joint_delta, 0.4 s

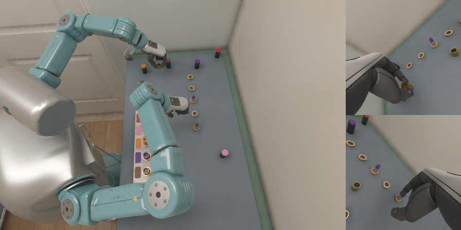R joints 141 31 -102 113 -97 90 -81, 540 -126 123, -1 0 -100, 94 -35 -1, 20, tips 15 22 125, 15 71 126, 6 43 74. L joints 122 39 -85 98 82 -72 36, 607 125 125, 1 1 -100, -90 44 0, 4, tips 15 -33 124, 16 -60 125, 7 -44 64. Torso joints 148. Base. Camera 357 -404 799, 22 38 -90, 83 -55 -3

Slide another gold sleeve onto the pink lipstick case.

R450563463437427436396499t500499500i500499500m500500500 L531441519621493453669496t501485495i502515495m500500499 B500500500
